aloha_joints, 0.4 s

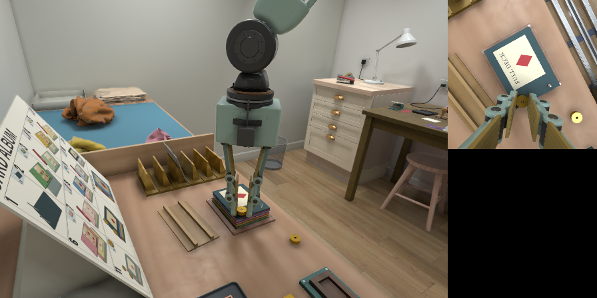R joints 43 51 93 -1 36 -96, 642 -579 865, -1 0 -100, -80 60 0, 21. Torso joints 158. Base. Camera 927 -168 1218, -45 -80 -40, -88 48 3
[0.755, 0.890, 1.632, -0.012, 0.621, -1.675, 0.12, 0.158, 0.000, 0.000, 0.000]

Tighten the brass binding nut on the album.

[0.758, 0.891, 1.634, 0.002, 0.616, -0.997, 0.10, 0.158, 0.000, 0.000, 0.000]
